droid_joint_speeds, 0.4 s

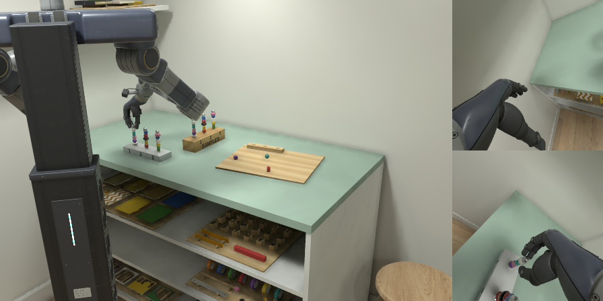R joints 43 50 -72 78 56 -61 -16, 573 -153 121, 0 -2 -100, 77 64 -1, 21, tips 15 29 124, 24 64 126, 6 65 126, -10 40 66, -21 39 59. L joints -44 41 52 112 -24 -98 -24, 495 182 246, 0 0 -100, -100 0 0, 96, tips 15 12 123, 21 -106 124, 4 -106 125, -13 -107 122, -28 -104 102. Torso joints 661. Base. Camera -1255 -245 683, 92 -15 -36, -17 -98 -2

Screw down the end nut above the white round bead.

[-0.52, 0.41, 0.26, -1.10, 1.22, -0.73, -2.40, 0.88, 0.002, 0.012, 0.000, 0.000, -0.015, 0.000, 0.000, -0.015, 0.000, 0.000, 0.000, 0.000, 0.000, 0.000, 0.000, 0.00, 0.00, 0.00, 0.00, 0.00, 0.00, 0.00, 0.00, 0.000, 0.000, 0.000, 0.000, 0.000, 0.000, 0.000, 0.000, 0.000, 0.000, 0.000, 0.000, 0.000, 0.000, 0.000, 0.000, 0.000, 0.000, 0.000]
